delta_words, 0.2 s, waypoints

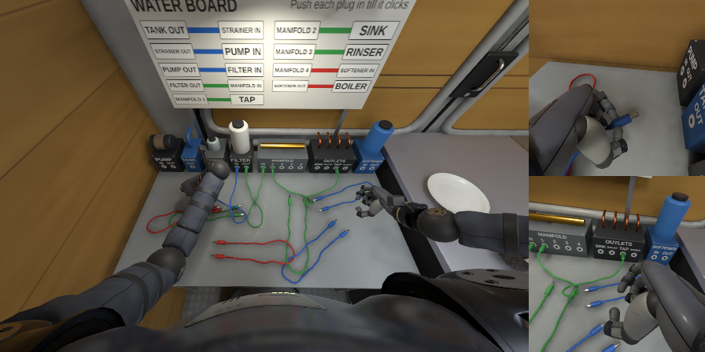R 307 540 269, -47 87 13, 27 0 96, 14, tips 17 26 106, 17 67 107, 6 44 74, -10 40 66, -21 39 60. L -302 643 408, -26 87 43, 85 0 52, 3, tips 17 -33 106, 19 -59 108, 6 -44 68, -10 -40 60, -21 -39 54. Base. Head -6 54. Camera 703, 0 81 58, 100 0 0

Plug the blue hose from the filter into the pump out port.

R left 1i500499500m499500500r500500500l500499499 L left 46 up 22 near 7 cw 11 close 3t501491496i501510495m500500497r500500498l500500499 B500500500
